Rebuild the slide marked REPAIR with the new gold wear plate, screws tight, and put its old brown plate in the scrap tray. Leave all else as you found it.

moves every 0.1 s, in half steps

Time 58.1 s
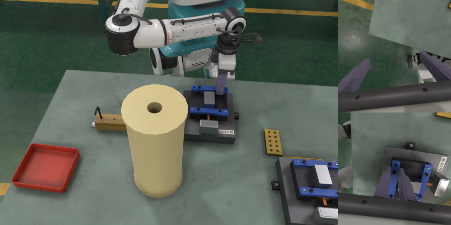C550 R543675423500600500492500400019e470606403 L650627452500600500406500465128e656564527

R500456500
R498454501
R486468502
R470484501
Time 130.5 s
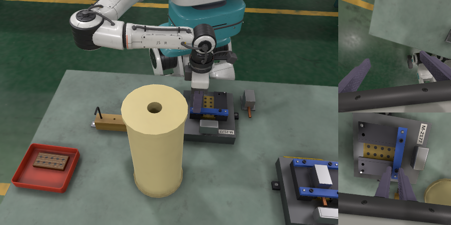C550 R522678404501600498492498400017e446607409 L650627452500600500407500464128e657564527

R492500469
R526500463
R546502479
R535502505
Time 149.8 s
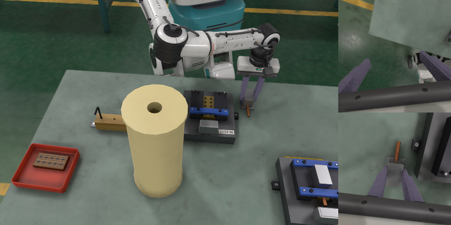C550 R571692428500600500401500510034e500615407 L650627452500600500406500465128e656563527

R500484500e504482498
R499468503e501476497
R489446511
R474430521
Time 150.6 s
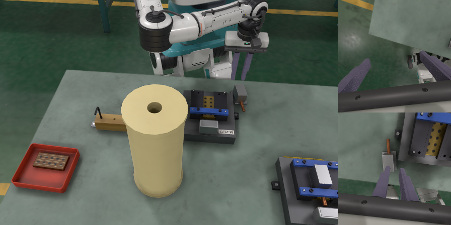C550 R557671436501600499400502509024e489604404 L650627452500600500406500465128e656564527

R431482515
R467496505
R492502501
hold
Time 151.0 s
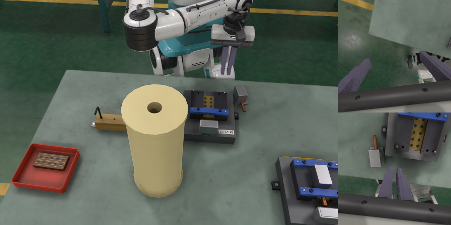C550 R548669438501600499400501509009e482603403 L650627452500600500406500465128e656564527

hold
R521512498500494500540
R543526495500486500540
R559536491501482502540
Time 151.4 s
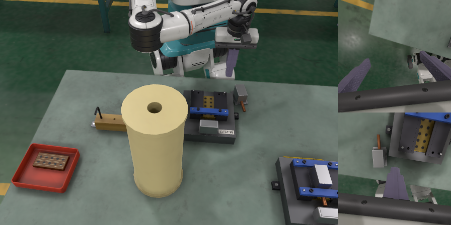C550 R553672438500600499400500504000e486604403 L650627452500600500406500465128e656563527

R563540491501480502540
R553536491500482500536
R537528496499486498500
R518516497
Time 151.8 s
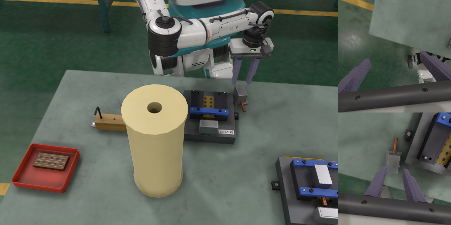C550 R564680436499600500400499491042e497609405 L650627452500600500406500465128e656563527

hold
hold
hold
R500518500502502499500
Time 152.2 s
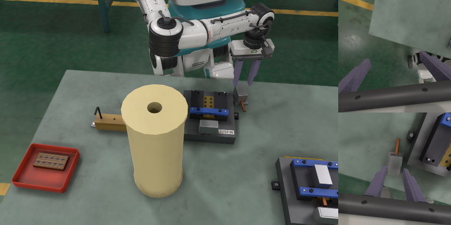C550 R565680436500600500400500490042e497609405 L650627452500600500406500465128e656564527

R501538502
R500546500
R500546500
R500534500
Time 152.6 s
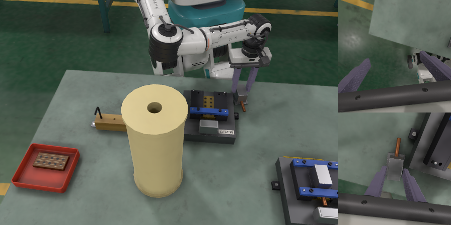C550 R565689436500600501400500491042e497615406 L650627452500600500406500465128e656564527

R501518502
R500506500
hold
R500500500
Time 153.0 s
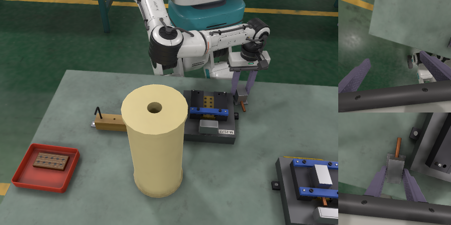C550 R565692436500600500400500491042e497616406 L650627452500600500406500465128e656564527

R500500500500502500460
R500500500500502500460
R500500500500500500460
hold
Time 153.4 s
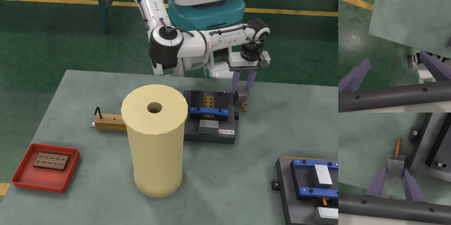C550 R565692436500600500400500492040e497616406 L650627452500600500406500465128e656564527

R500500500500500500466
hold
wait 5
R500496500
R500492500
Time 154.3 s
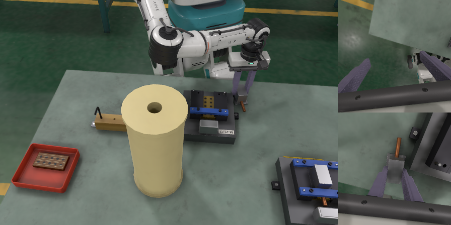C550 R565692436500600500400500492034e497616406 L650627452500600500406500465128e656564527

R500484500
R502478499e501480497
R502482499
R501486502
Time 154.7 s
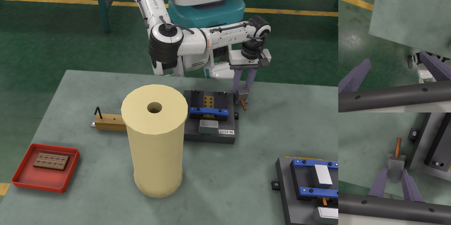C550 R565690436500600501400500492034e497614406 L650627452500600500406500465128e656564527

hold
hold
R500476500
R500454500
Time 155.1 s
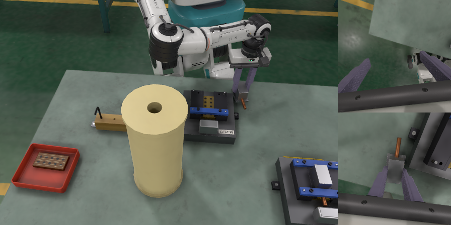C550 R565687436500600501400500492034e497613405 L650627452500600500406500465128e656564527

R499440498498502501500
R494436500498506501500
R479430502499508498500
R459430506500510500500
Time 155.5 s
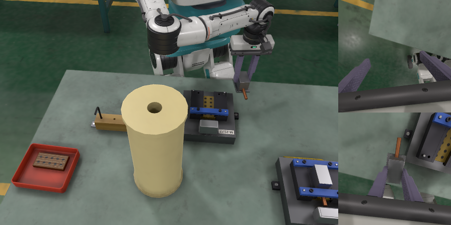C550 R564676436500600500400500495034e494606405 L650627452500600500406500465128e656564527

R437454509500510500500
R420482511500510500500
R412500512501510502500
R415506513501510502500e426500498
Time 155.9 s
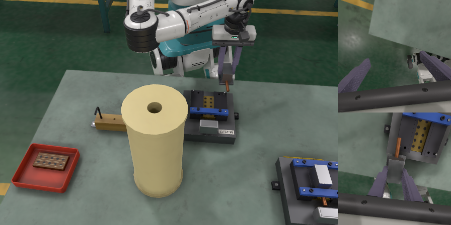C550 R546669439500600500400500503034e480604403 L650627452500600500406500465128e656564527

R432510513501508502500e440500501
R454512508500506500500e458506502
R475526502e477516503 Le500500500
R492538497e493520503
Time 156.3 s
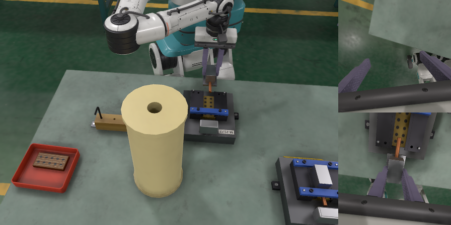C550 R536672440501600500400501508034e469606403 L650627452500600500406500465128e656564527

R500536496e501518502
R500526496e498514501
R498510496e501506502
Re501498502
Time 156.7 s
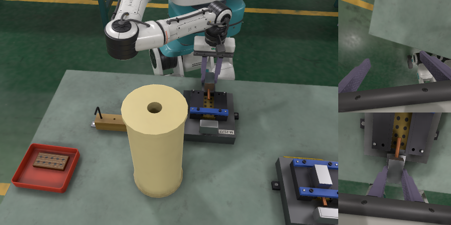C550 R535680439500600501400500508034e469610403 L650627452500600500407500465128e656564527

R500494500498500501500
hold
hold
R501496491
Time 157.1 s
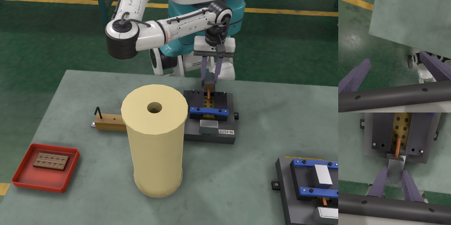C550 R535680439500600500400500508034e469610403 L650627452500600500406500465128e657563527

R500494485
R500492489500506500500
R500490496500510500500
R502490495500510500500
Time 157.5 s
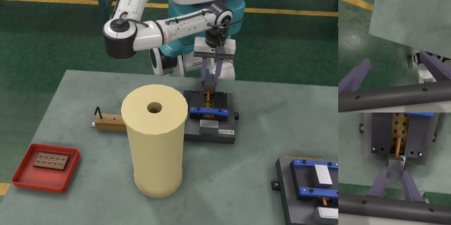C550 R535680437500600501401500512034e468610404 L650627452500600500406500465128e657563527

R503492490498510501500
R503494492498508501500
R505494496498500501500
R501494497497492499500
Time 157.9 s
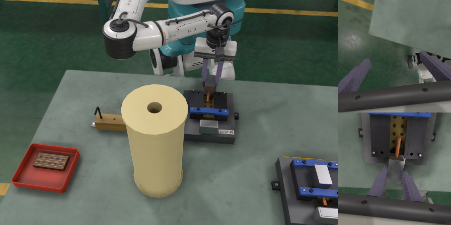C550 R536680436500600501401500517034e468610404 L650627452500600500406500465128e657563527

R498494494497488499500
R498494494500492500500
hold
hold
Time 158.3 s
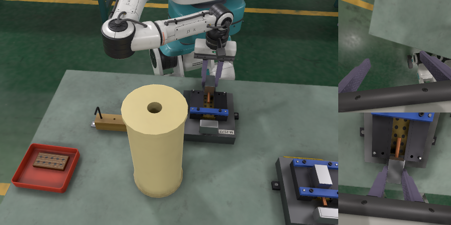C550 R535680435500600501401500511034e467610404 L650627452500600500406500465128e657563527

hold
R497496482497496499500
R493496462497494499500
R493496447500496500500
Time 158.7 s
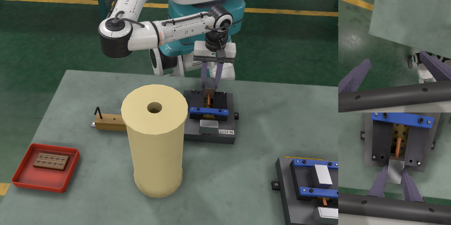C550 R535680431500600500400500509034e464609404 L650627452500600500406500465128e657563527

R495494441
R496496443
R495496450
R496496463
